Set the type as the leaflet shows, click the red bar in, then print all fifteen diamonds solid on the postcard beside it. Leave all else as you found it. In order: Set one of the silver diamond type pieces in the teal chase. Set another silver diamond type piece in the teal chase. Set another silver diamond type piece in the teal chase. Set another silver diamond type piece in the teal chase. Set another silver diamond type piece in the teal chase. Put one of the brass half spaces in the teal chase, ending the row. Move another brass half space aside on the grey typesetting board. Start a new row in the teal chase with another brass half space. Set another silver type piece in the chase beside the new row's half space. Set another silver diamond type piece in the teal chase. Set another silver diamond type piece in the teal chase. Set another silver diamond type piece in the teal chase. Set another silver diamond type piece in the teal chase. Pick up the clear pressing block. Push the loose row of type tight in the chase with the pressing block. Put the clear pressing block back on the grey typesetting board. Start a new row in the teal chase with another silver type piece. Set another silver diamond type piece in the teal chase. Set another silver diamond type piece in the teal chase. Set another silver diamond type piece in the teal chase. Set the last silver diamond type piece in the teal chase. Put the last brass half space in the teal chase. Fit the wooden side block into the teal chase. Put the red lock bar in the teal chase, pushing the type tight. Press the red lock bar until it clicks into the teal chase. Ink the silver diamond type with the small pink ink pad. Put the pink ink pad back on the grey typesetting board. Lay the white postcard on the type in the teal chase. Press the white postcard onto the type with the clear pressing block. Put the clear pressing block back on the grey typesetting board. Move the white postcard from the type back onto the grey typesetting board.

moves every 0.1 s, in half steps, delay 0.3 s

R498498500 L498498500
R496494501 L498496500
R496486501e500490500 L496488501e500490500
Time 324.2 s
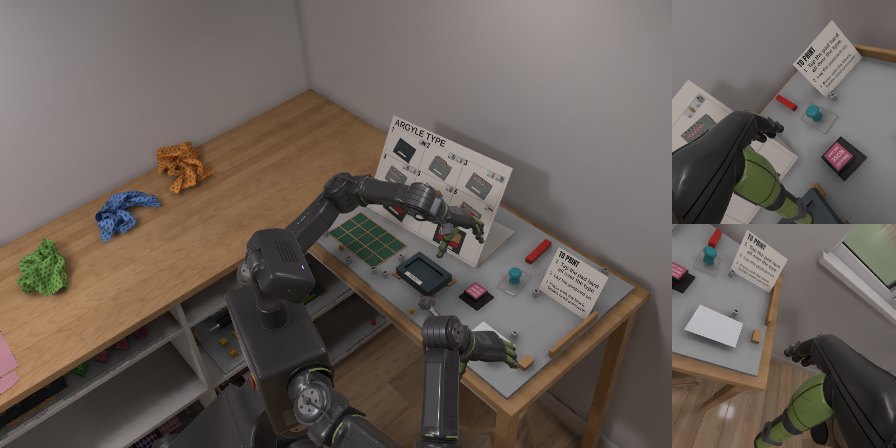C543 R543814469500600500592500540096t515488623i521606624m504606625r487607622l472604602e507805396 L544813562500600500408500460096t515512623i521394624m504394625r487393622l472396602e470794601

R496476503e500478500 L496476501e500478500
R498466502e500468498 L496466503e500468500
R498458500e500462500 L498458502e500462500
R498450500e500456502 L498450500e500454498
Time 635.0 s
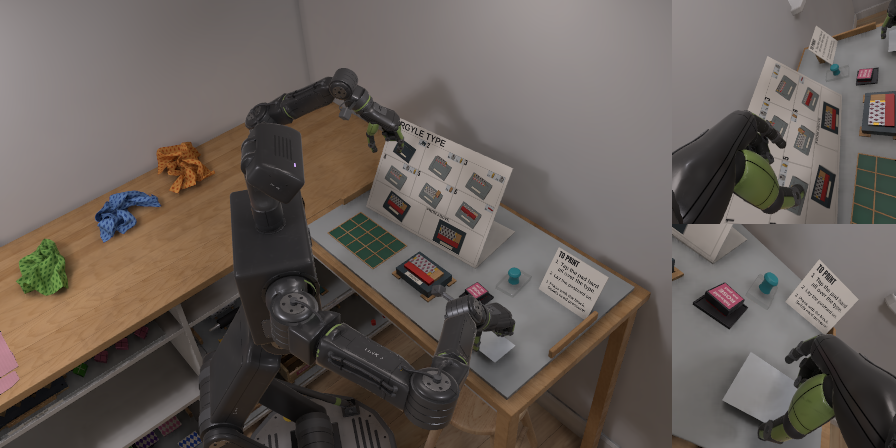C543 R555842511503600502578497563057t515497624i515596625m507543574r490540566l479539559e512774425 L501780632500600500401500514033t515487624i515420625m507457574r490460566l478460560e415770656

R498500498 L498500498e500502500
Le504500501
Re500496498
hold
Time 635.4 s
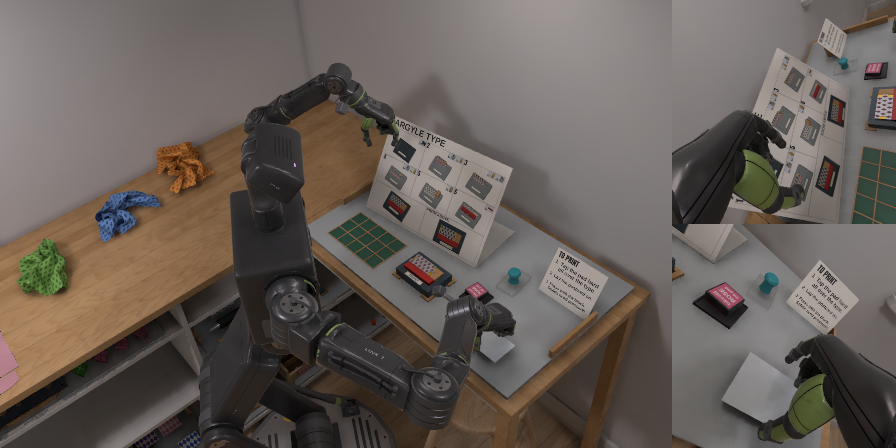C543 R555843511502600502577497563057t515497624i515596625m507543574r490540566l479539559e512774425 L499779635500600500401500511033t515487624i515420625m507457574r490460566l478460560e414772656

hold
hold
hold
R499498496 L497496496
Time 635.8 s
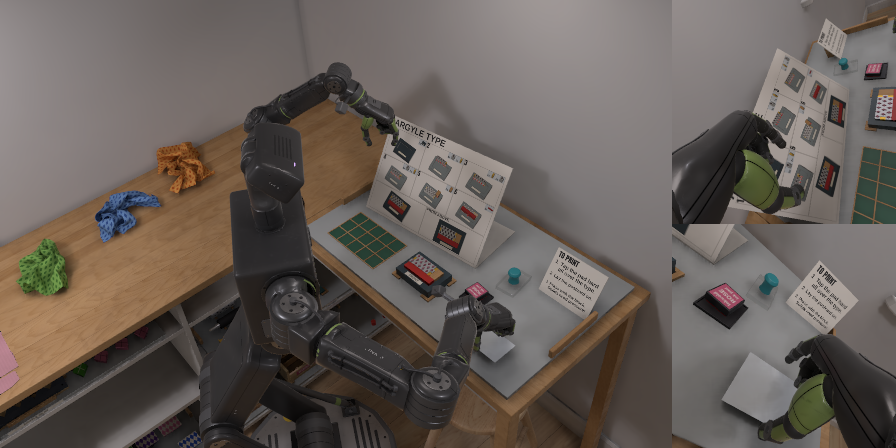C543 R555842511503600502577497563057t515497624i515596625m507543574r490540566l479539559e512774425 L499779635500600500401500511033t515487624i515420625m507457574r490460566l478460560e414772656

R499498494 L499496494
R501498494 L499496494
hold
R499498496
hold
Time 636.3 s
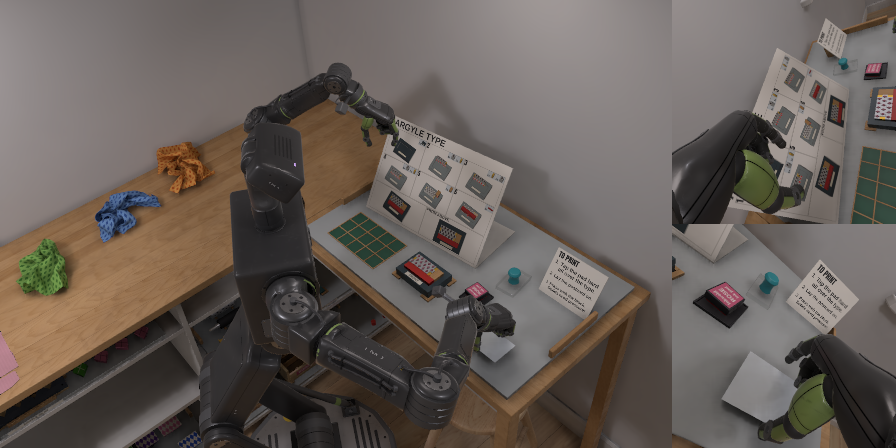C543 R555842511503600502577497563057t515497624i515596625m507543574r490540566l479539559e512774424 L499779634500600500401500511033t515487624i515420625m507457574r490460566l478460560e414771656

R496500499
R494504501
R492508503
R494514503
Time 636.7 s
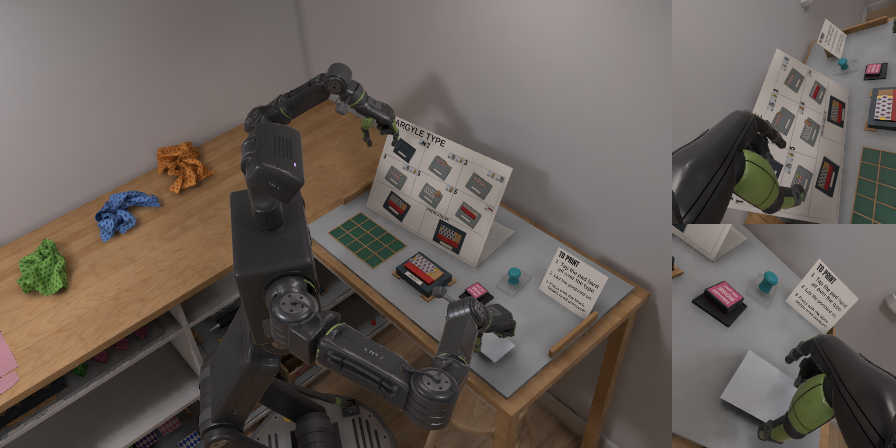C543 R555842511503600502577497563057t515497624i515596625m507543574r490540566l479539559e512774424 L499779634500600500401500511033t515487624i515420625m507457574r490460566l478460560e414771656

R496520501
R498520498
R500514498
R498508498
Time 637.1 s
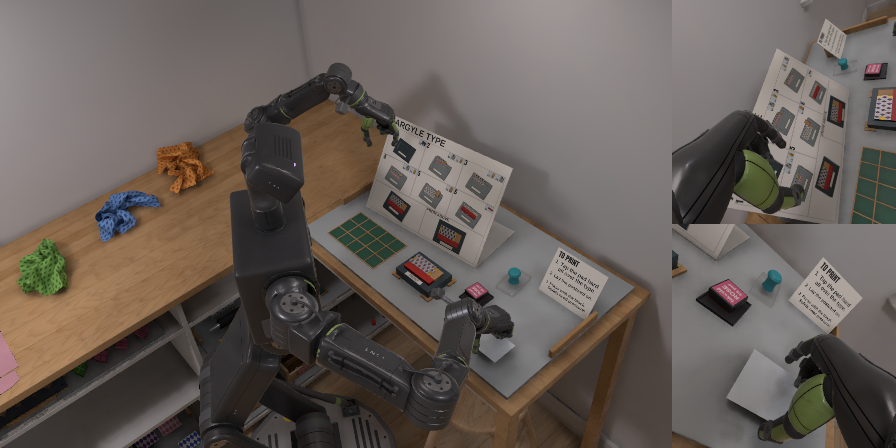C543 R554846511502600502577497563057t515497624i515596625m507543574r490540566l479539559e512776425 L499779634500600500401500511033t515487624i515420625m507457574r490460566l478460560e414771656

R498504498
hold
hold
Rt501505500i500493500
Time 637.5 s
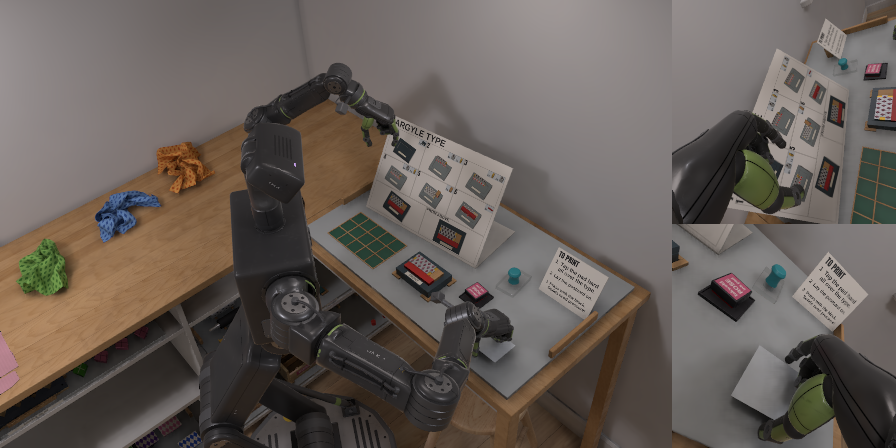C543 R554848512502600502577497563057t515497624i515596625m507543574r490540566l479539559e512777425 L499779634500600500401500511033t515487624i515420625m507457574r490460566l478460560e414771656

hold
Rt500505500
Rt500501500i500497500
Rt500501500m500500499r500500499l500500499
Rt500502500i500499500m499500500r500500501l500499500
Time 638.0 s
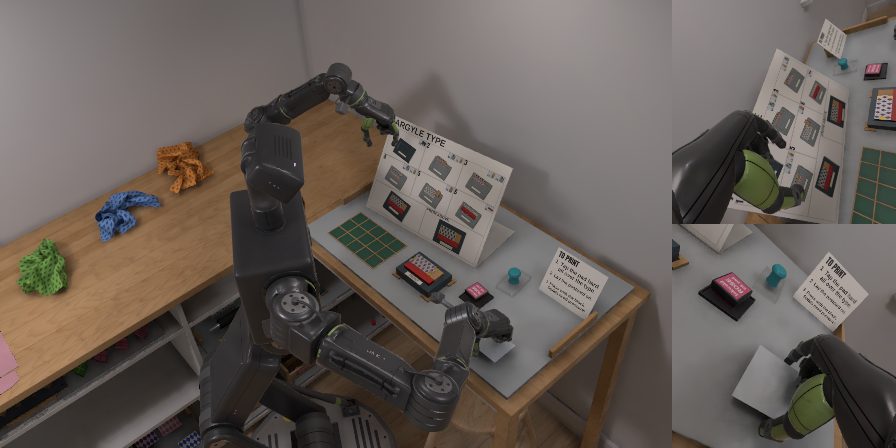C543 R554848512503600502577497563050t515502624i515590625m507543574r490540566l479539559e512777426 L499779634500600500401500511033t515487624i515420625m507457574r490460566l478460560e414771656

hold
Rt500503500r500500501l500500501
hold
R498494498
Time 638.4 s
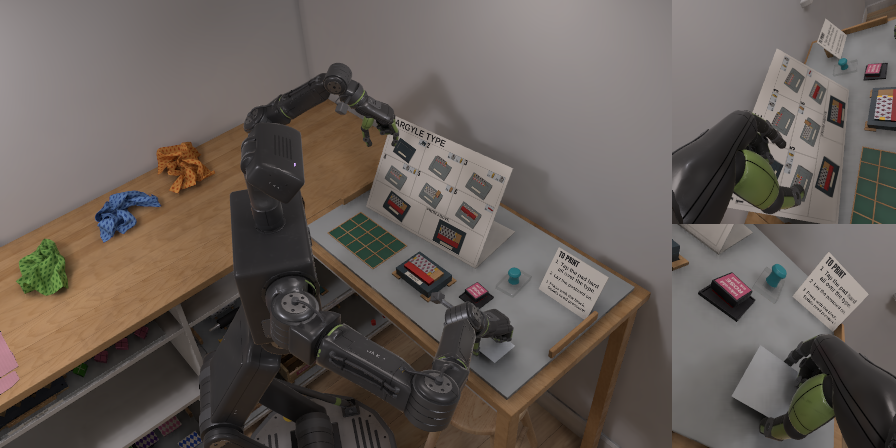C543 R554848512503600502577497563048t515503624i515589625m506543574r490540566l479539559e512777426 L499779634500600500401500511033t515487624i515420625m507457574r490460566l478460560e414771656

R495480505i499500501m501500500
R489468516t499502500
R473468543
R458474571t500502500r500500499
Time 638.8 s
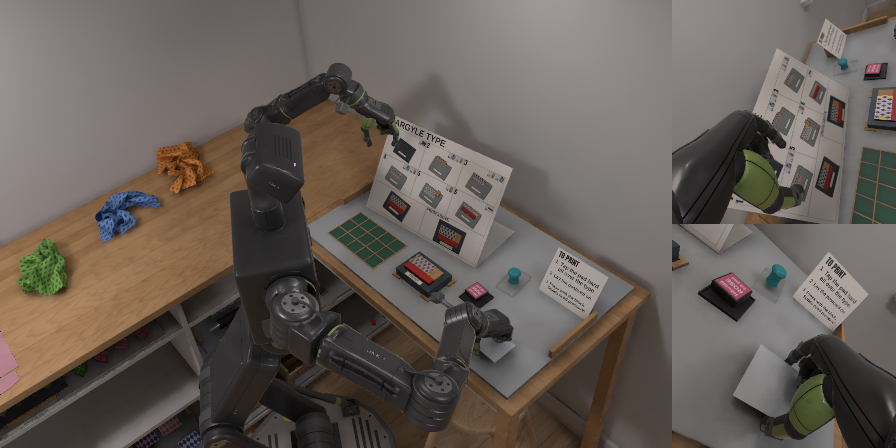C543 R554848512502600502577497563047t515504624i515589625m506543574r490540567l479539560e512776426 L499779634500600500401500511033t515487624i515420625m507457574r490460566l478460560e414771656

R449478591i501499500m500500499l500500499e537504568
R443480600t501501500r500500498e540504584
R441482602500502500500l500500499e538506595
R441486600i500499500m500500499 L497496496
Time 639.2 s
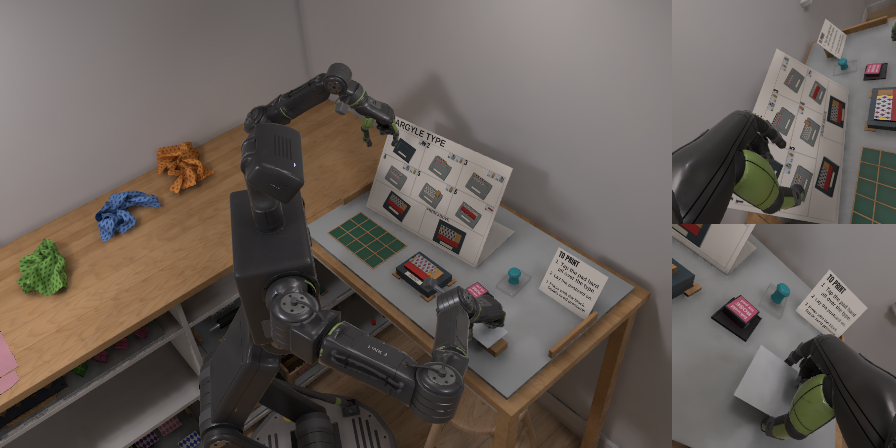C543 R548842523503600502577497563047t515505624i514590626m507543574r490540566l479539560e518776435 L499779634500600500401500511033t515487624i515420625m507457574r490460566l478460560e414771656

R441488600
R441490600
R442494596500500502500
R445498591
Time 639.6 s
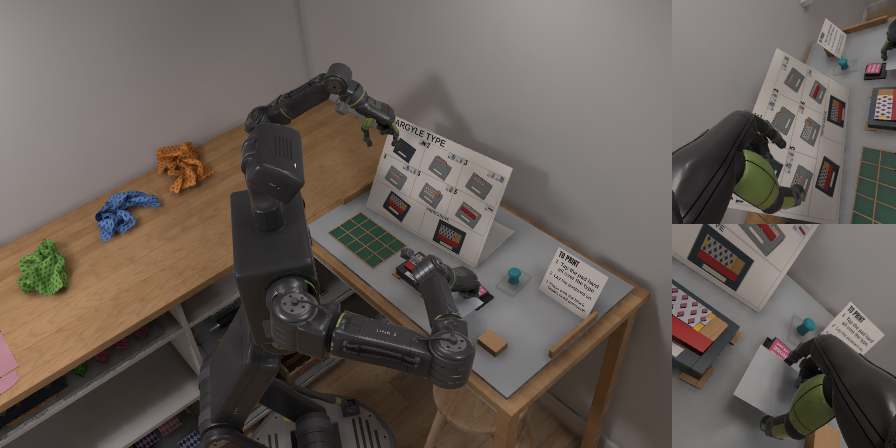C543 R537839542502600501578497563047t515505624i515590626m507543573r490540565l478539559e524778450 L499779634500600500401500511033t515487624i515420625m507457574r490460566l478460560e415772656

R452502580
R459504566
R470506548
R477506533
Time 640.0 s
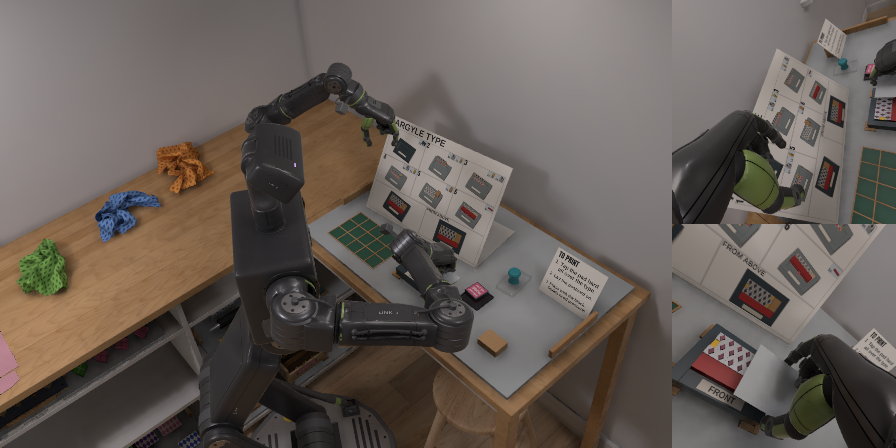C543 R524838566501600501578498563047t515505624i515590626m507543573r490540565l478539559e525780478 L499779634500600500401500511033t515487624i515420625m507457574r490460566l478460560e415771656

R486504515
R494500503
hold
hold
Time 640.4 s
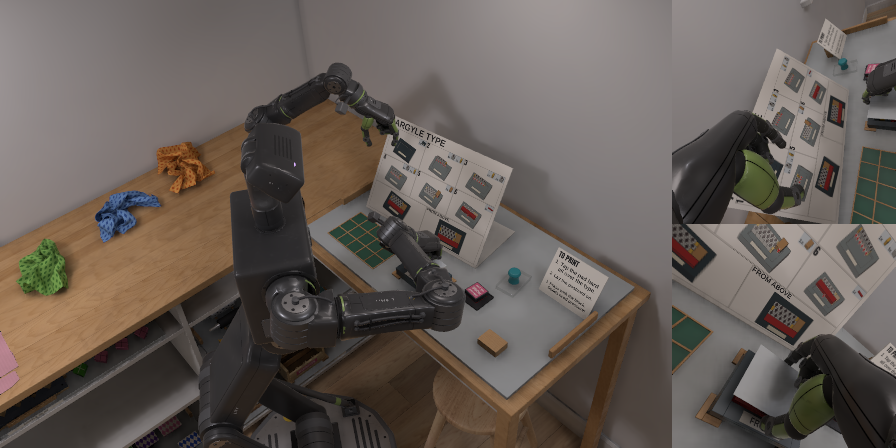C543 R519840575502600501578498563047t515505624i515590626m507543573r490540565l478539559e523782486 L499779634500600500401500511033t515487624i515420625m507457574r490460566l478460560e415771656

R499506496502500498500
R499512496504500497500
R499512496504500497500
R499510496
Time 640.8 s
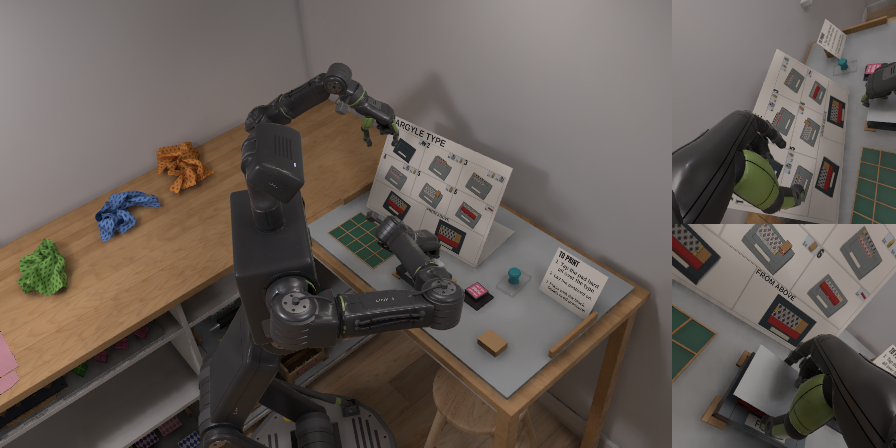C543 R519840576502600501578498563047t515505624i515590626m507543573r490540565l478539559e523782487 L499779634500600500401500511033t515487624i515420625m507457574r490460566l478460560e415771656

R498506498
R498504498
hold
Rt500499500i500501500
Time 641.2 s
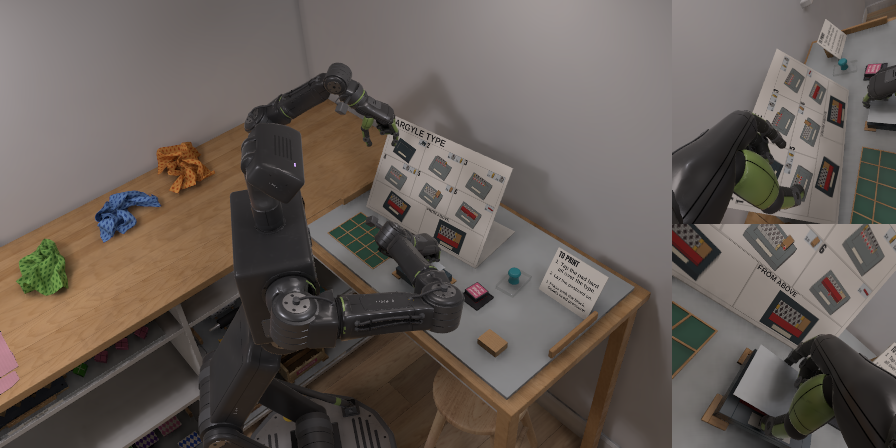C543 R519843576503600503578496563047t515505624i515590626m507543573r490540565l478539559e523784487 L499779634500600500401500511033t515487624i515420625m507457574r490460566l478460560e415771656

Rt500496500i500504500
Rt500495500i500505500
Ri500503500
Rt500497500i500501500
Rt500498500i500499500
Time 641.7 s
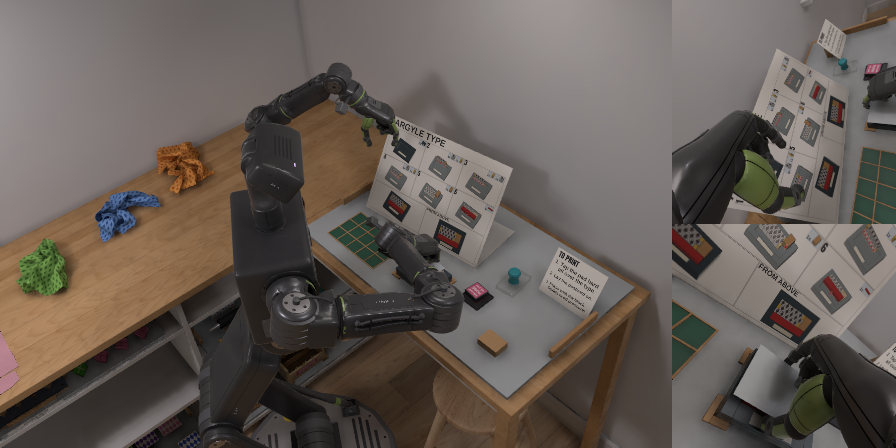C543 R519844576503600503578496563050t515504624i515593626m507543573r490540565l478539559e523784487 L499779634500600500401500511033t515487624i515420625m507457574r490460566l478460560e415771656

Rt500498500
Rt500499500
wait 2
R498478490t500501500 L515500483500496500500t500496500i500504500
R500456478 L532506466500492500500t501486499i501513499m500500498r500500498l501500498
R504446446500502500500t500499500m500500501r500500501 L552518450502490500500t500493500i500506500m499500500r501500500l501500500
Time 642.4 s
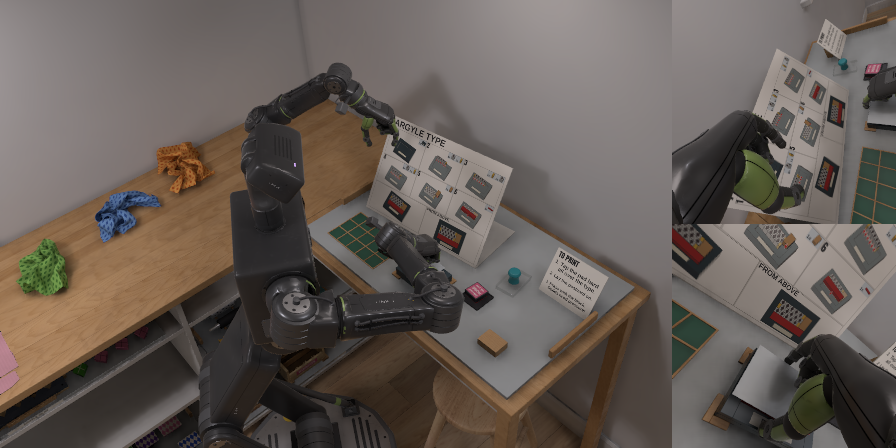C543 R519844576503600503578496563054t515499624i515594626m507543573r490540565l478539559e523784487 L499779634500600500401500511033t515487624i515420625m507457574r490460566l478460560e415771656

R507448415498506500500i500501500l500500501 L566530439502490500500t500502500i500497500r500500501
R507444395498506500500e512470408 L577540429500488500500
R508438387500506502500 L582546424500488500500m500500501
R507434385500506502500m500500501 L584550424500488498500
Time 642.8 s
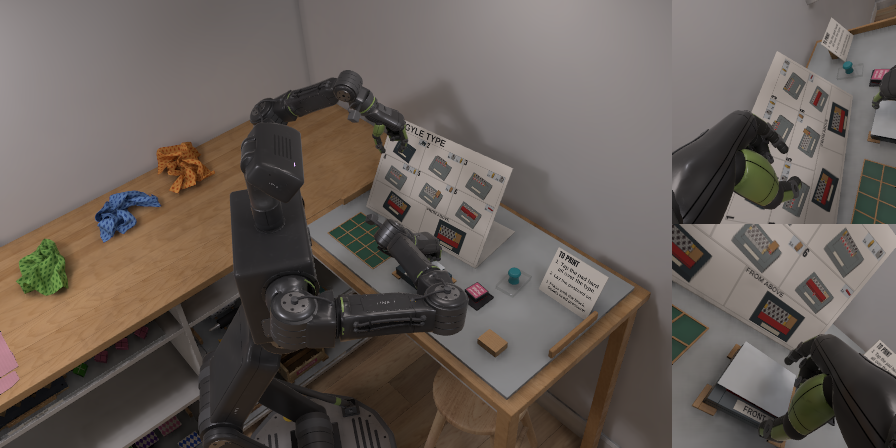C543 R519834565504600502579496561055t515499624i515594626m507543573r490540565l478539559e526778477 L510783625500600500400500504022t515479624i515427625m506457573r490460565l479461559e423764657

R507432385498506500500 L584552426500488498500e602448481
R505432385498508500500 L582554426500488498500
R505432385498508502500 L582554426500488498500
R505434385498506502500 L582556426500488498500
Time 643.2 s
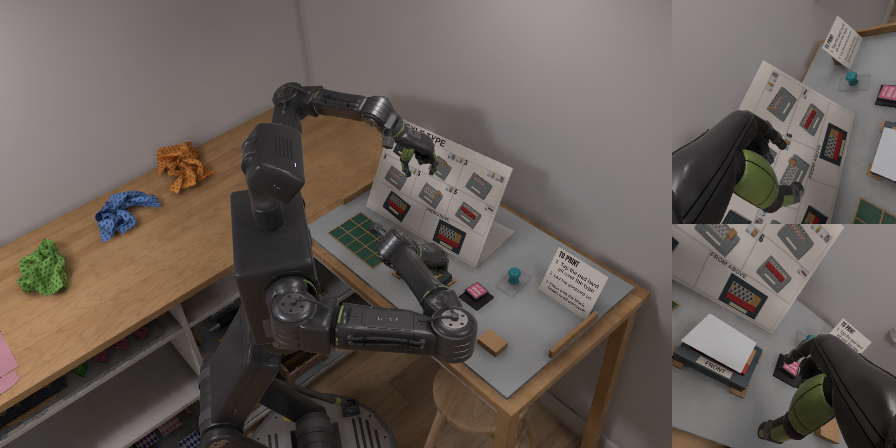C543 R521822544503600503581496558056t515498624i515595626m507543574r490540566l478539560e526773459 L526792611499600500400499497029t515484624i515422625m506457574r490460566l479461560e438755656

R507432383498506502500 L584556426500488498500
R507434383498506502500 L582558428502488498500e612498435
R507434381498506502500 L582560428502488498500e608508425
R505436381498506502500 L582560428500488498500e599518421
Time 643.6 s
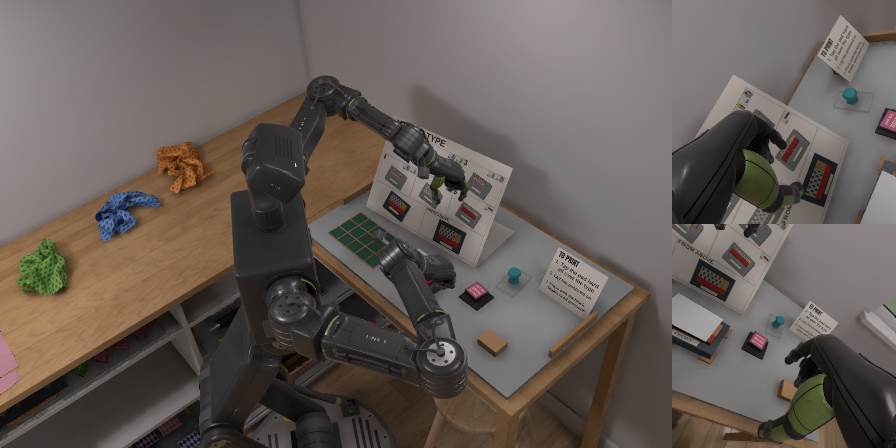C543 R523807517502600502585497553056t515498624i515595626m507543574r490540566l478539560e514762427 L546806593499600500401499487030t515484624i515422625m506457574r490460566l479461560e468747645

R505438381498506502500 L581562430500488498500
R505440381498506500500 L577562433500488498500
R507440381498506500500 L574564438500488498500
R504444379498506502500 L566558447502488498500
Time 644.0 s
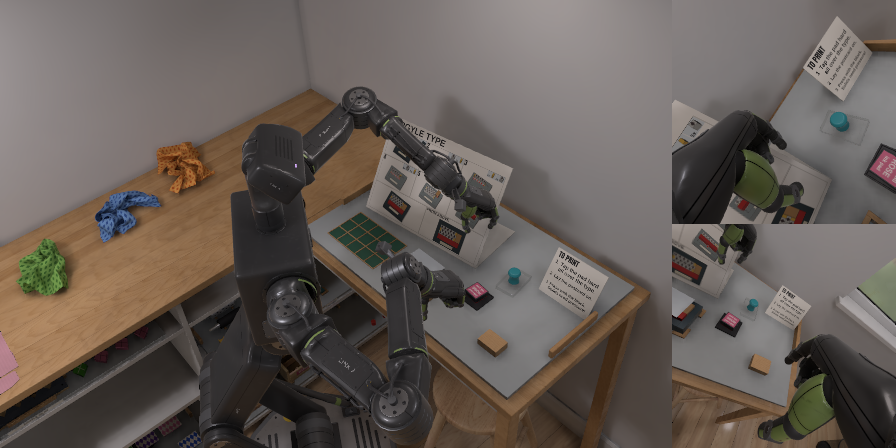C543 R524795495502600501587498550056t515498624i515595626m507543574r490540566l478539560e498759409 L562818579499600500402499480030t515484624i515422625m506457574r490460566l479461560e485749633

R504450379498506502500 L553552458502490498500
R504458379498506502500 L537544471499492496500
R504466386498506502500 L521536484499494496500e518526462
R504478398498506500500 L509518496500496498500e510512478
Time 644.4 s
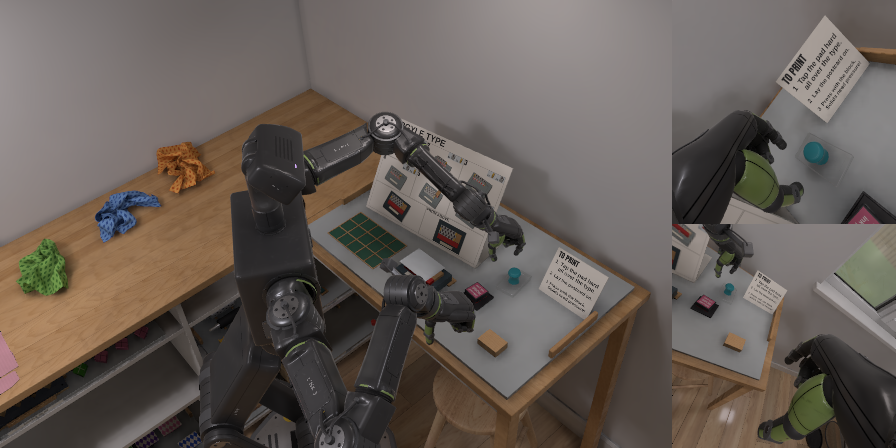C543 R526782466501600501589499545056t515498624i515595626m507543574r490540566l478539560e468762393 L578833565499600501404499472030t515484624i515422625m506457574r490460566l479461560e502761611

R502490410498506500500e454516494 L502504500e506504491
R502502431
R501508449498502500500
R501504473
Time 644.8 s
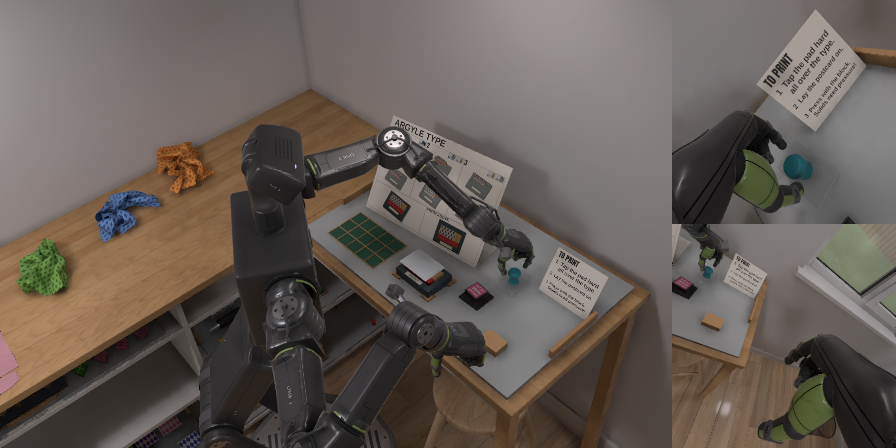C543 R527778443500600501591499541056t515498624i515595626m507543574r490540566l478539560e455766391 L581838563500600500405500469030t515484624i515422625m506457574r490460566l479461560e505764606

R499500492
hold
hold
hold
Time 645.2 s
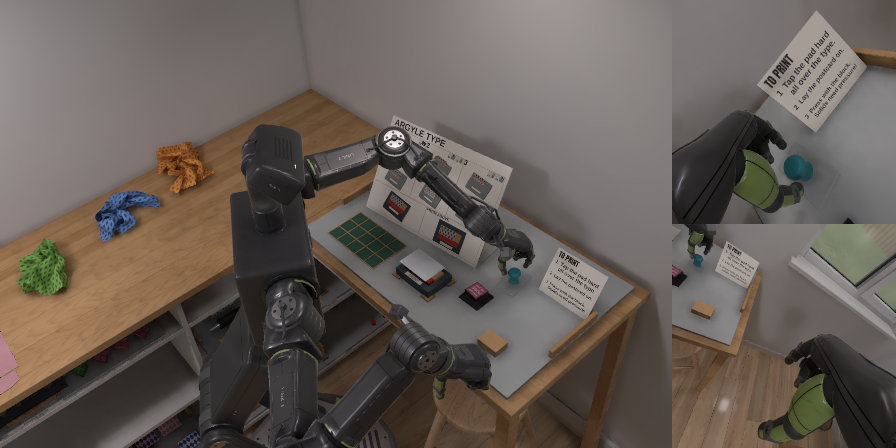C543 R528779436500600500592500540056t515498624i515595626m507543574r490540566l478539560e451768391 L581838563500600500405500469030t515484624i515422625m506457574r490460566l479461560e505764606

hold
R497496505 L496498503
R497496507 L497498505
hold
R496496503
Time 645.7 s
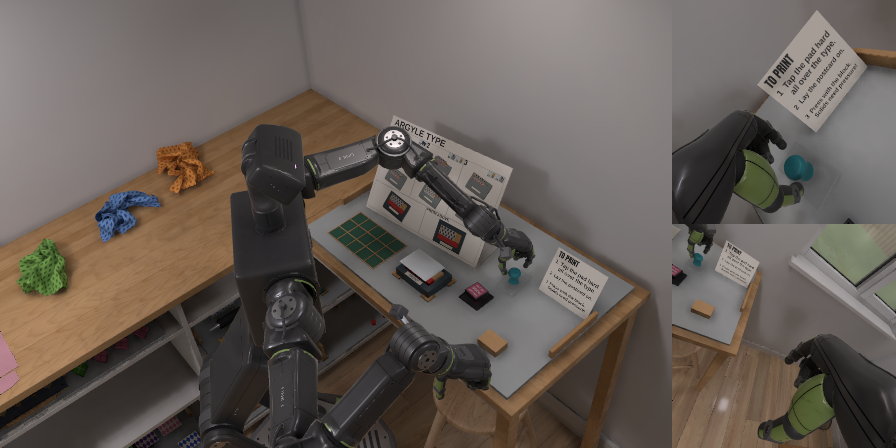C543 R528779436500600500592500540056t515498624i515595626m507543574r490540566l478539560e451768391 L581838563500600500405500469030t515484624i515422625m506457574r490460566l479461560e505764606

hold
hold
L498508500500502500500
L498518498500506500500
L498524500500508500500
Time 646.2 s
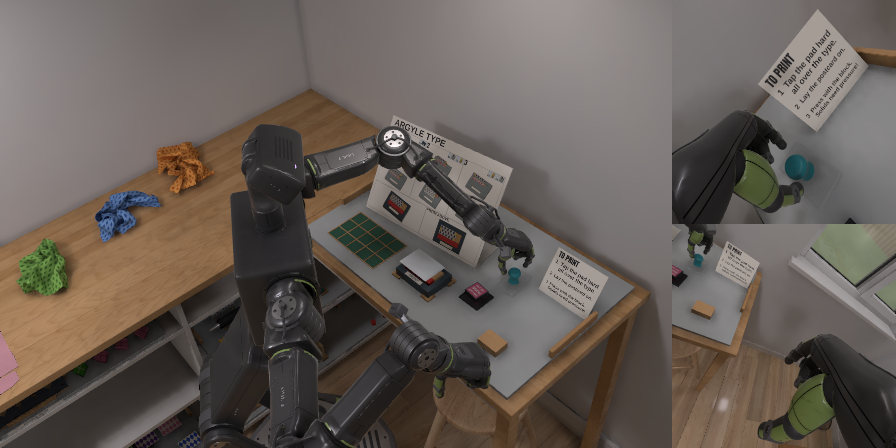C543 R528779436500600500592500540056t515498624i515595626m507543574r490540566l478539560e451768391 L581838563500600500405500469030t515484624i515422625m506457574r490460566l479461560e505764606

L498522502500506500500
L498518502
L498512500
L498508500
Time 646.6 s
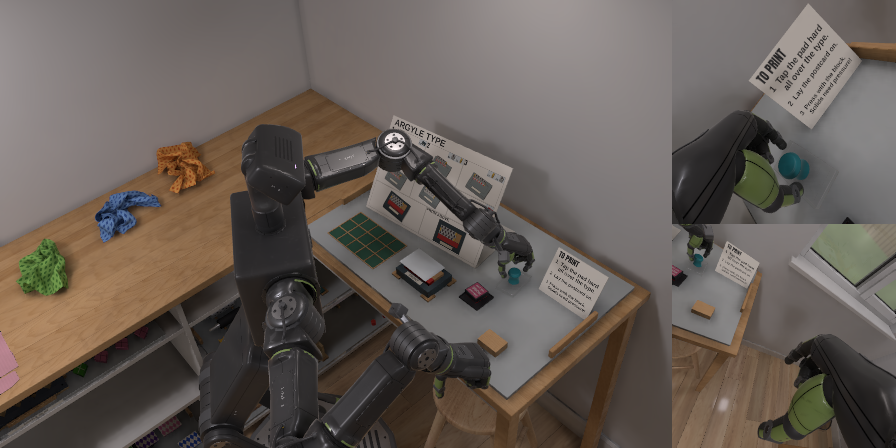C543 R528779436500600500592500540056t515498624i515595626m507543574r490540566l478539560e451768391 L581843563499600501404500473030t515484624i515422625m506457574r490460566l479461560e505767606

L498504500
hold
hold
Lt500495500i500505500
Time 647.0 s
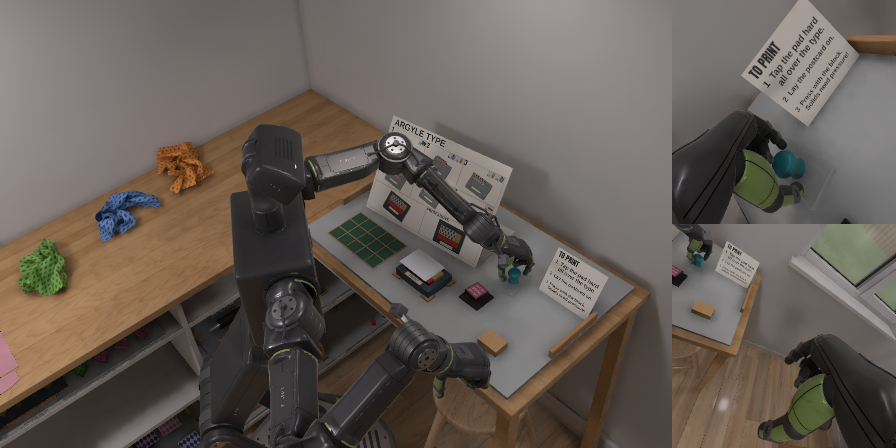C543 R528779436500600500592500540056t515498624i515595626m507543574r490540566l478539560e451768391 L581846563500600501404500473030t515484624i515422625m506457574r490460566l479461560e505768606

hold
Lt500495500i500505500
Lt500496500i500505500
L496498503t500497500i500505500
Lt500497500i500505500
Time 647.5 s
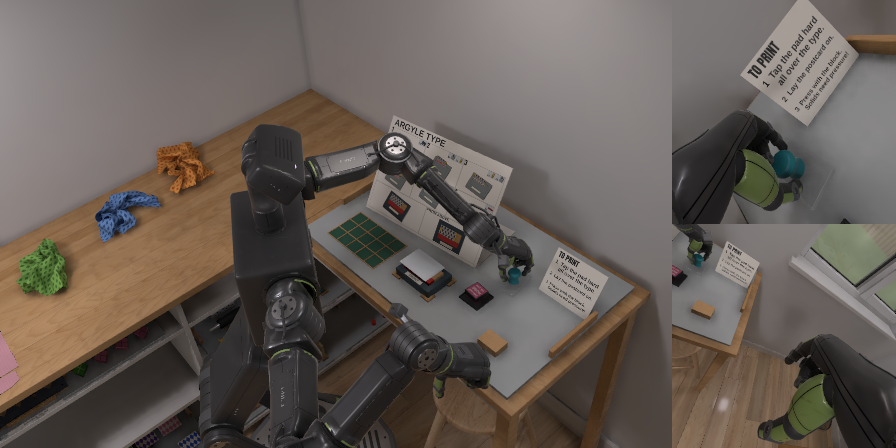C543 R528779436500600500592500540056t515498624i515595626m507543574r490540566l478539560e451768391 L581846563500600501404500473023t515480624i516427625m506457574r490460566l479461560e505768606

Lt500497500i500505500
Lt500497500i500505500
Lt500496500i500505500
Li500505500
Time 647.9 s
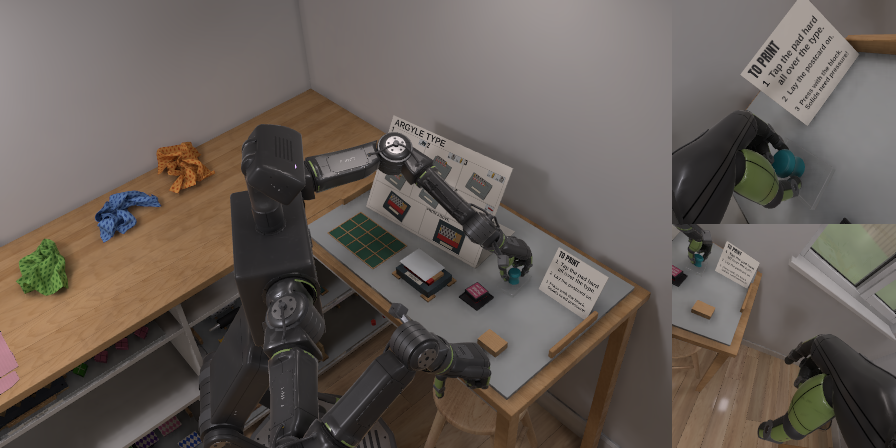C543 R528779436500600500592500540056t515498624i515595626m507543574r490540566l478539560e451768391 L581846563500600501404500473017t515477624i516432626m506457574r490460566l479461560e505768606

L498498500t499496500i499500499
Lt501486497i502515495m500500499r500500499l500500499
Lt503471489i505529487m500500497r500500497l500500497
Lt505461481i508540479
Lt505462482m500500497r500500497
Lt505462482m500500497r500500497l501499498
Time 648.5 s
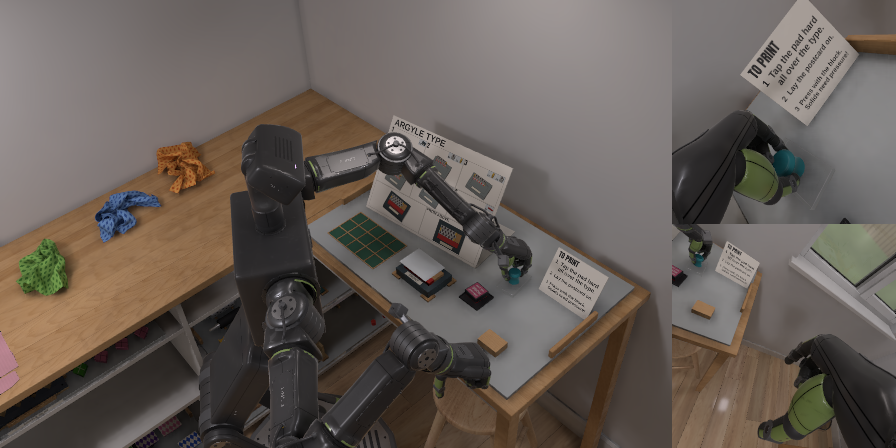C543 R528779436500600500592500540056t515498624i515595626m507543574r490540566l478539560e451768391 L581846563500600501404500473010t515472624i515436625m506457573r490460565l479460558e505768606

Lm500500497l501499498
Lm500500497r500500497l501499498
Lm500500497l500500498
L496496503500502500500m500500497r500499497l500500498
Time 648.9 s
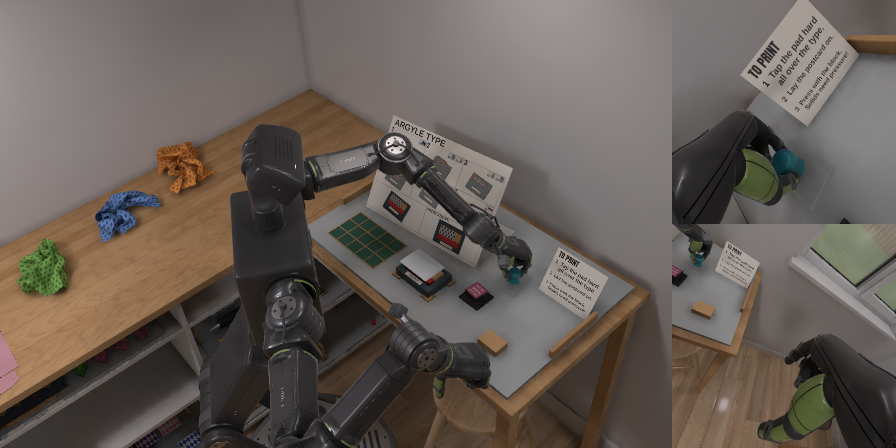C543 R528779436500600500592500540056t515498624i515595626m507543574r490540566l478539560e451768391 L581846563500600501404500473009t515471624i515436625m506456570r490460562l479460556e505768606

L491480504500506500500
L481462506500512500500m500500497r500499498l500499498
L465454510500528498500e476460549
L448456516500546498500
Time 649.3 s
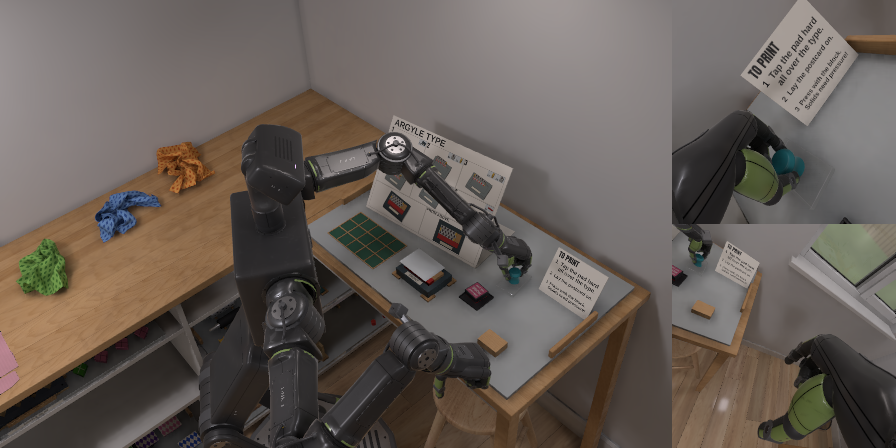C543 R528779436500600500592500540056t515498624i515595626m507543574r490540566l478539560e451768391 L581845563500600501403500474009t515471624i515436625m506456566r490459559l479459553e505768606

L432460518498556500500m500499499r500499499l500499499
L424462520498562498500
L420466521500564498500e440468574
L416470521500564498500t504463483r499499499e440468564
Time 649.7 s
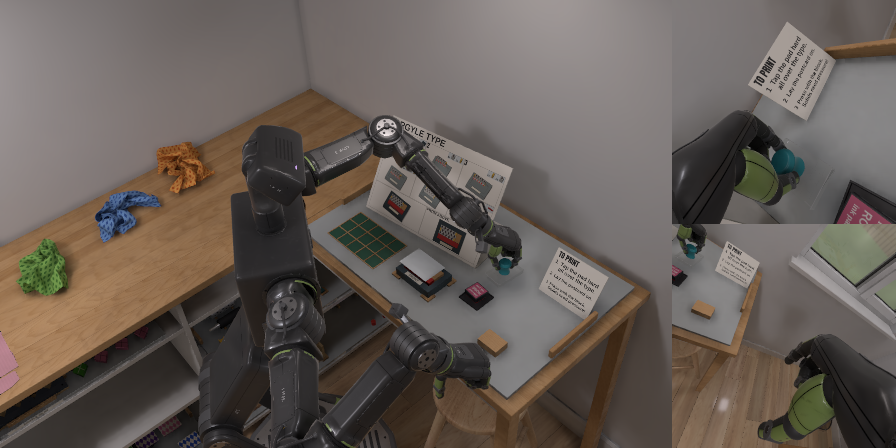C543 R528779436500600500592500540056t515498624i515595626m507543574r490540566l478539560e451768391 L573836565501600501400501499009t515470624i515436625m506456564r490459557l478459552e500761616

L415474522498564500500
L413480522498564500500
L415486522498564498500
L416490521496564499500
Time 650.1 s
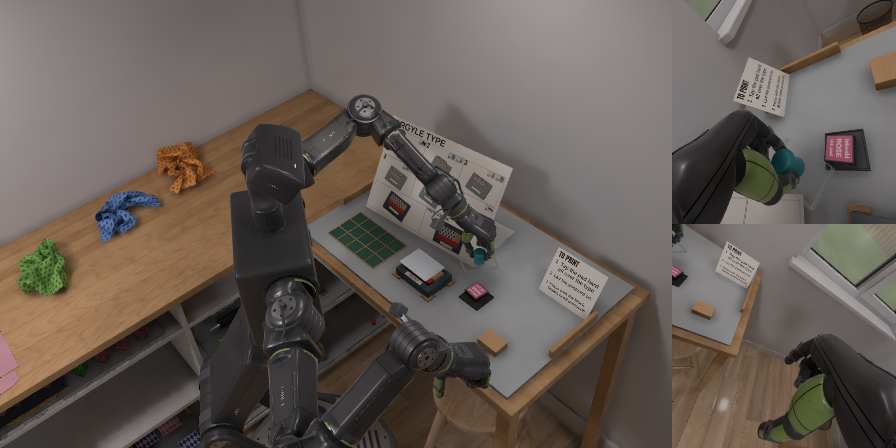C543 R528779437500600500592500540056t515498624i515595626m507543574r490540566l478539560e451767391 L556830569503600500410503544010t515471624i515436625m506455563r490458556l478458551e487755633

L418496521496562501500
L422502520498562500500
L432510516498556500500
L444514514496548501500
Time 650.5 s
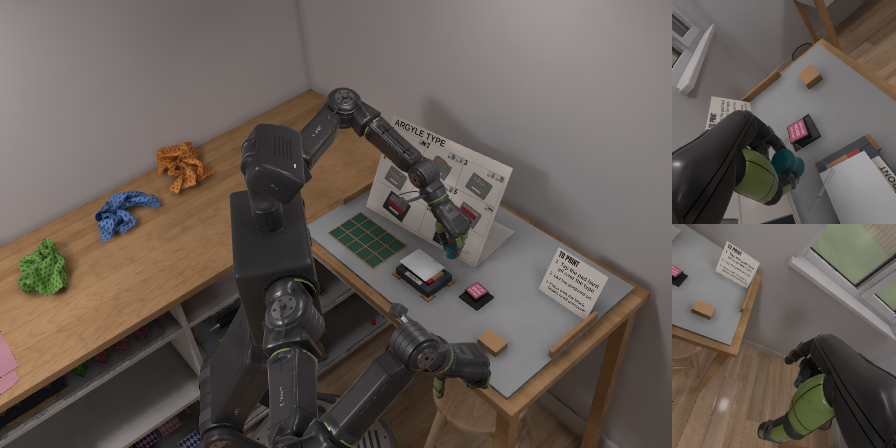C543 R528779437500600500592500540056t515498624i515595626m507543574r490540566l478539560e451767391 L536828574503600497444504583010t515471624i515436625m506455563r489457556l478458551e471757646

L457516512498538500500
L467518510498528500500
L479512506
L490502502500504500500
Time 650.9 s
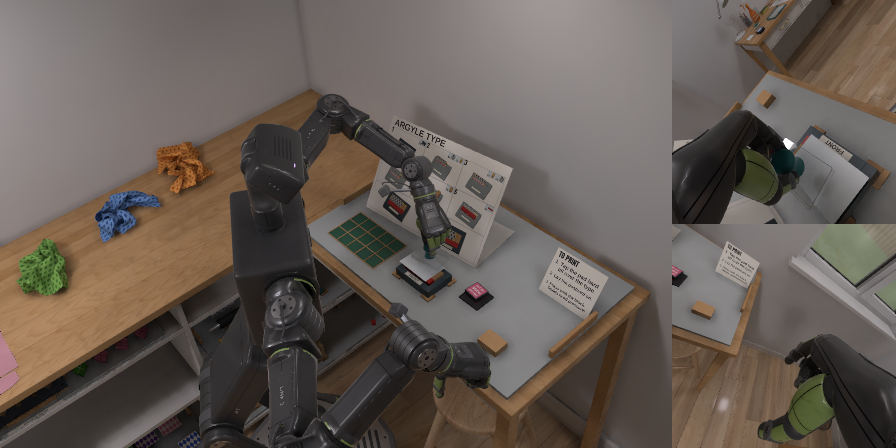C543 R528779437500600500592500540056t515498624i515595626m507543574r490540566l478539560e451767391 L525830577503600495474505596010t515471624i515436625m506455563r489457556l478458551e465763650

L496498501500502500500
hold
hold
L498502500e504494497
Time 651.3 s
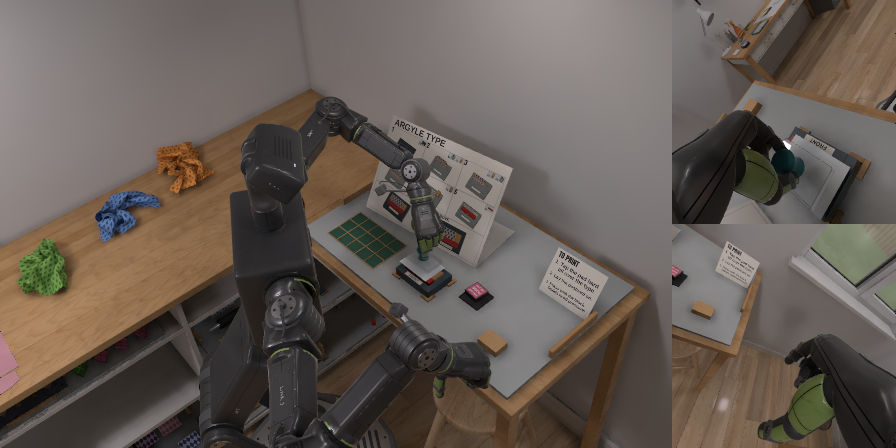C543 R528779437500600500592500540056t515498624i515595626m507543574r490540566l478539560e451767391 L522832578502600495483505598010t515471624i515436625m506455563r489457556l478458551e464765650

L498506500
L498506502
L496506503
L496504501
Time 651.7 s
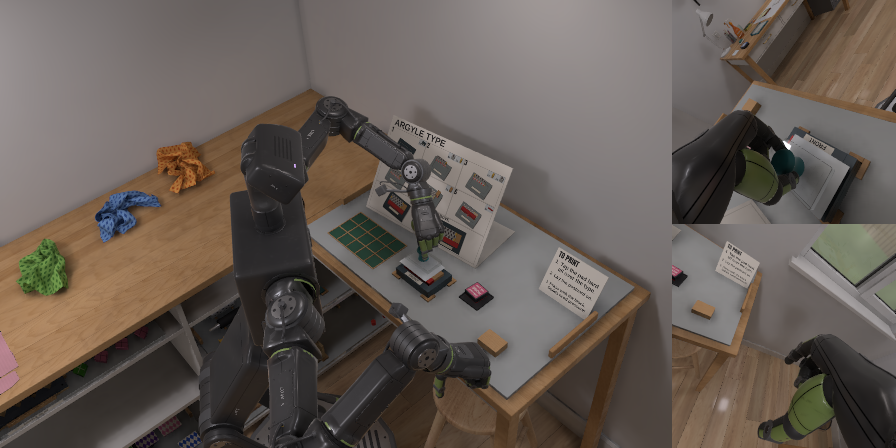C543 R528779437500600500592500540056t515498624i515595626m507543574r490540566l478539560e451768391 L522833578502600495483506598010t515471624i515436625m506455563r489457556l478458551e464765650

L498502500
L498502500
L498502500
L498502500
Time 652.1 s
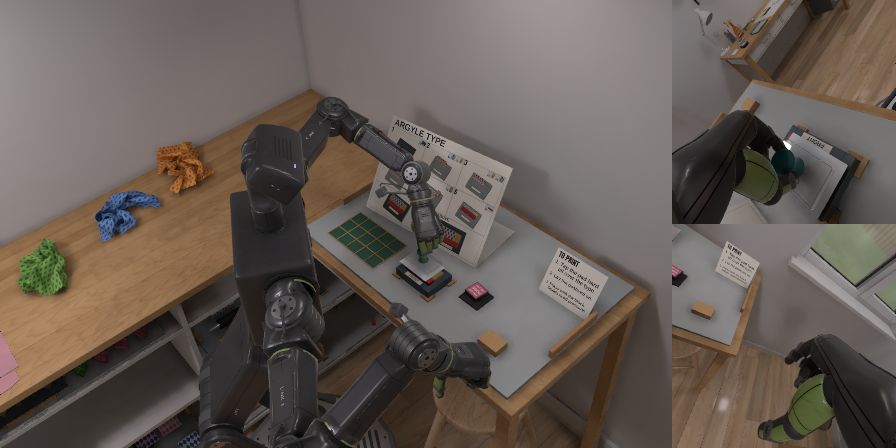C543 R528779437500600500592500540056t515498624i515595626m507543574r490540566l478539560e451768391 L522835578502600495483506598010t515471624i515436625m506455563r489457556l478458551e464765650

L498506500
L496512503
L496518503
R498498502 L496524503
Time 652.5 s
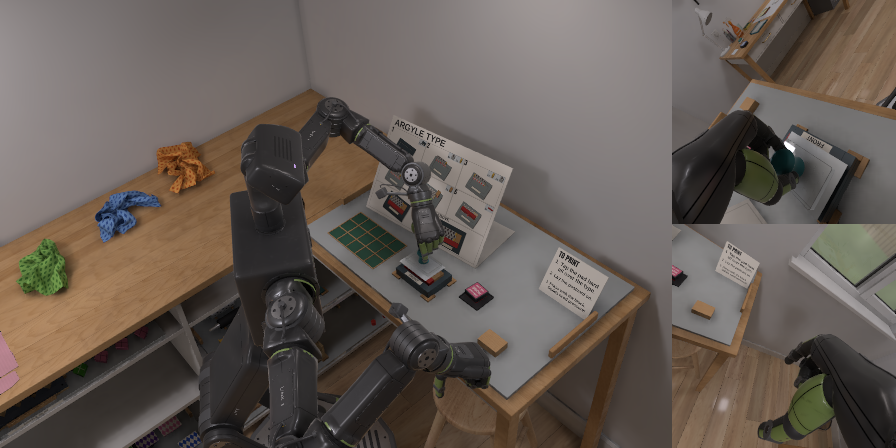C543 R528779437500600500592500540056t515498624i515595626m507543574r490540566l478539560e451768391 L522836578502600495483506598009t515470624i515436625m506455563r489457556l478458551e465766650

L496530503
L496532503
hold
hold
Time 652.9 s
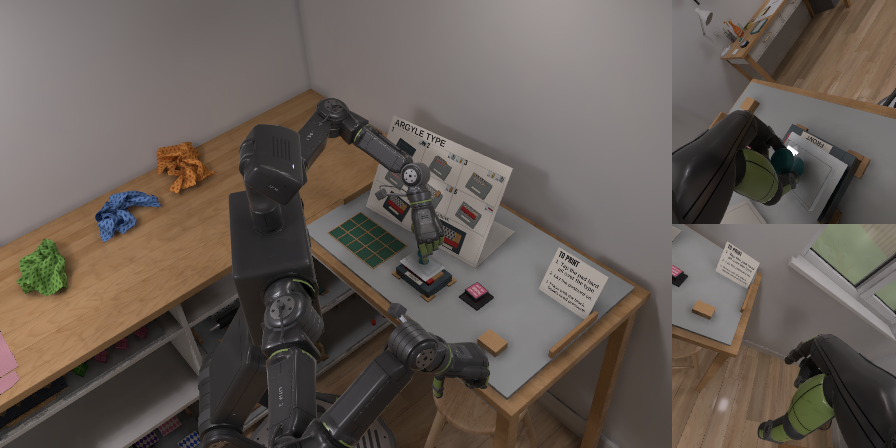C543 R527779436500600500592500540056t515498624i515595626m507543574r490540566l478539560e451767391 L522836578503600495483506598009t515470624i515436625m506455563r489457556l478458551e465766650

L497534505507500505500
L497538505513500506500
L499538506
L499538508501502504500
L502538510494500503500
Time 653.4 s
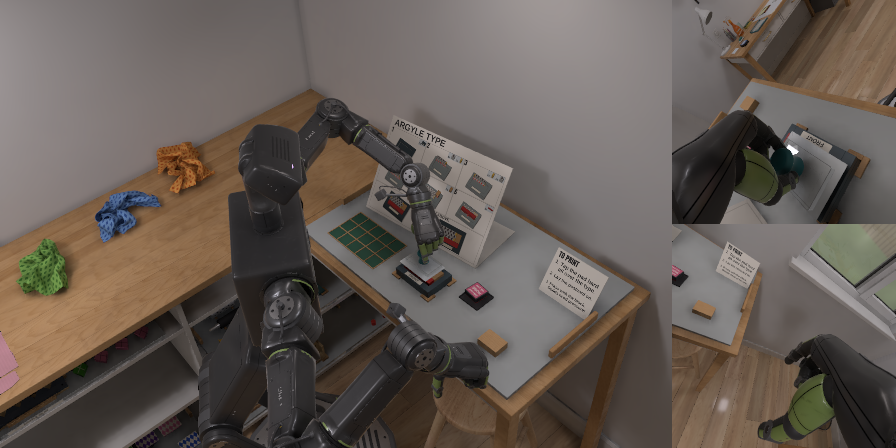C543 R527779436500600500592500540056t515498624i515595626m507543574r490540566l478539560e451768391 L522836578503600498483503598009t515470623i515436625m506455563r489457556l478458551e466765649

L502538512490500502500
L500538510488500500500
L498536511488500500500
L498536509490500502500
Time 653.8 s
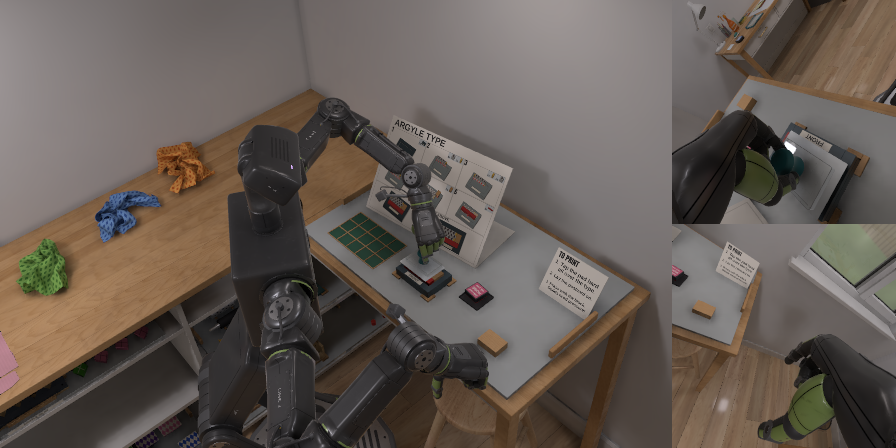C543 R527779436501600500592499540056t515498624i515595626m507543574r490540566l478539560e452767391 L522836577503600497483504598010t515471624i515436625m506455563r489457556l478458551e465767649

L495536505
L492536503
L490536502503502504500
L490534500507502505500
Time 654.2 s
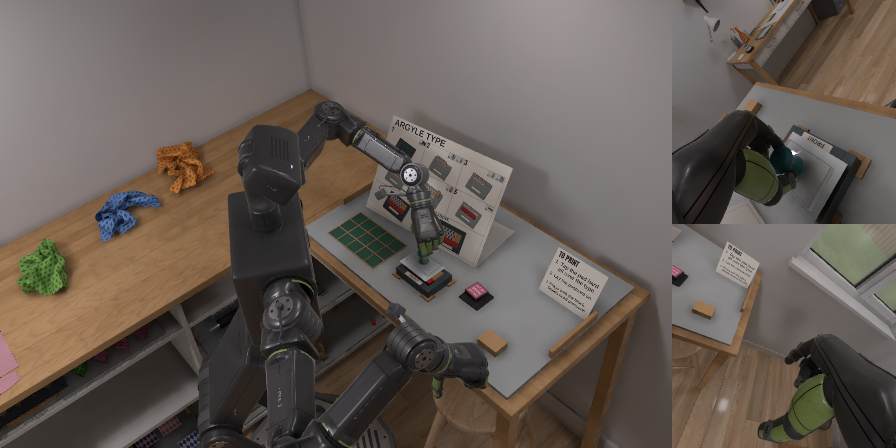C543 R527779436500600500592500540056t515498624i515595626m507543574r490540566l478539560e452767391 L522836578504599489483511598009t515469623i515434625m506455563r489457556l478458551e463769651

L490534500511500506500e517492493
L492536499513500506500
L492536501515502505500
L494534503513502506500
